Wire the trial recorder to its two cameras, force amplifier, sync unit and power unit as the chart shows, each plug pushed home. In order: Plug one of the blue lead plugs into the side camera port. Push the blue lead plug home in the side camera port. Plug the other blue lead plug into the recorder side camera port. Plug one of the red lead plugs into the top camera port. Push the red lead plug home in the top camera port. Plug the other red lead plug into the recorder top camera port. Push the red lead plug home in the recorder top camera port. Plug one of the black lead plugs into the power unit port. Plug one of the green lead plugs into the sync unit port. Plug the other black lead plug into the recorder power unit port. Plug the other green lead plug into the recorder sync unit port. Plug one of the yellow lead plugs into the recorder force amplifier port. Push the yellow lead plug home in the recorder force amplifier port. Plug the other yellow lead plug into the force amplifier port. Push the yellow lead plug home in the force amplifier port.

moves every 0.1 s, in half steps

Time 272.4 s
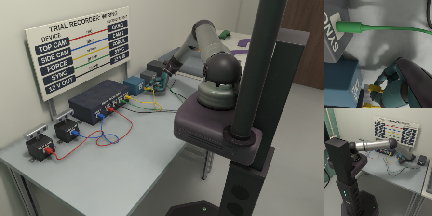C532 R485663561409515460520597489001t515536624i516558625m507545563r490543556l478542551e547570517

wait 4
R500498497
R498498496
hold
Rt504518493i503483493
hold
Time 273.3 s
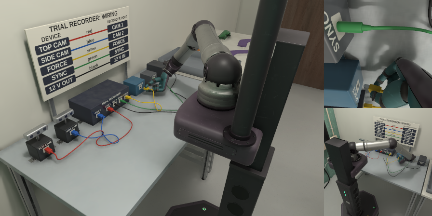C532 R485663561409514460520597490001t515536624i516558625m507545563r490543556l478542551e547570517

hold
hold
R495498503503500505500
R490498510507502511500
R490498510507502511500
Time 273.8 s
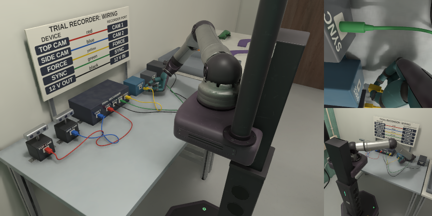C532 R484663561409514460519598490001t516536624i516558625m507545563r490543556l478542551e548571517

R493498505
hold
hold
hold
R498498499504498501500
R496498499507498501500
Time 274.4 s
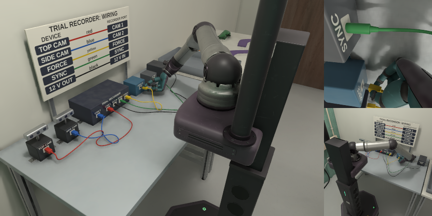C532 R483663563408511461515599493001t516536624i516558625m507545563r490543556l478542551e548572517

R493498499507498501500
Rt502517494i503482493
R494500501
R494500501503500500500
R493498502
